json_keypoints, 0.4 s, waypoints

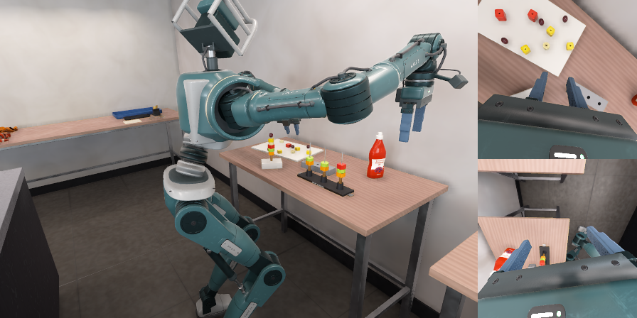R 468 -408 306, 0 0 -100, -87 -50 0, 110. L 441 226 163, 38 32 -87, 66 -76 1, 38. Base. Camera -161 -979 518, 24 91 -34, 96 -28 -6
{"right": {"points": [467.9, -408.9, 426.3, 524.1, -376.1, 306.4, 411.3, -440.8, 306.3]}, "left": {"points": [395.1, 187.1, 267.4, 459.5, 204.2, 163.5, 421.8, 247.6, 163.2]}, "base": [0.0, 0.0, 0.000]}

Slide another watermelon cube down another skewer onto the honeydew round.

{"right": {"points": [467.9, -408.9, 426.3, 524.2, -376.1, 306.4, 411.4, -440.8, 306.3]}, "left": {"points": [400.9, 317.2, 217.8, 460.8, 346.3, 113.9, 415.7, 382.1, 113.9]}, "base": [-0.1, 0.1, 0.000]}
